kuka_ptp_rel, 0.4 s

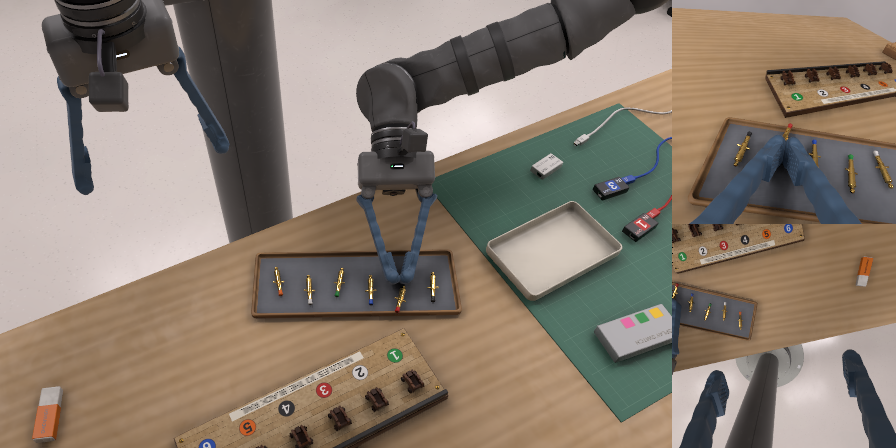R joints 94 38 -80 123 -123 123 -145, 400 -115 249, 0 0 -100, 16 -99 0, 124. L joints 66 48 -123 132 5 -90 -46, 460 147 23, 84 -20 -50, -23 -97 0, 0. Camera 880 -40 697, -61 15 -78, 25 97 -1

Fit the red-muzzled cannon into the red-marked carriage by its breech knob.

L: PTP_REL {A1 0.35, A2 -0.25, A3 0.27, A4 -0.59, A5 0.31, A6 0.69, A7 -0.25}
L: GRIP(0.4)
